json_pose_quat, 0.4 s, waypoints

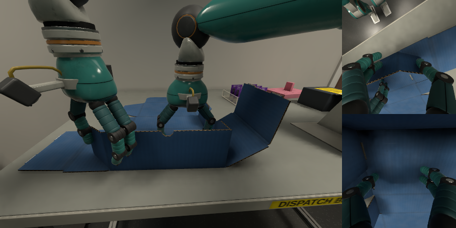R 483 -35 868, 0 1 -100, -6 100 1, 89, tips 0 -54 145, 12 53 146, -12 53 146. L 393 122 914, 2 0 -100, 47 88 1, 74, tips 0 47 146, 12 -44 146, -12 -44 147. Base. Head 0 25. Camera 198 0 1065, 91 0 -42, 0 -100 0
{"right": {"position": [0.483, -0.035, 0.868], "rotation": [0.001, -0.032, 0.999, 0.004], "gripper": 0.089, "thumb": [0.000, -0.054, 0.145], "index": [0.012, 0.053, 0.146], "middle": [-0.012, 0.053, 0.146]}, "left": {"position": [0.393, 0.122, 0.914], "rotation": [0.008, 0.243, 0.970, 0.003], "gripper": 0.074, "thumb": [0.000, 0.047, 0.146], "index": [0.012, -0.044, 0.146], "middle": [-0.012, -0.044, 0.147]}, "base": [0.000, 0.000, 0.000], "head": [0.000, 0.436]}

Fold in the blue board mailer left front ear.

{"right": {"position": [0.483, -0.036, 0.852], "rotation": [-0.004, -0.030, 0.999, -0.010], "gripper": 0.094, "thumb": [0.000, -0.054, 0.146], "index": [0.012, 0.058, 0.146], "middle": [-0.012, 0.058, 0.146]}, "left": {"position": [0.403, 0.118, 0.912], "rotation": [0.009, 0.337, 0.942, 0.002], "gripper": 0.064, "thumb": [0.000, 0.044, 0.144], "index": [0.012, -0.042, 0.144], "middle": [-0.012, -0.043, 0.145]}, "base": [0.001, 0.000, 0.000], "head": [-0.001, 0.436]}
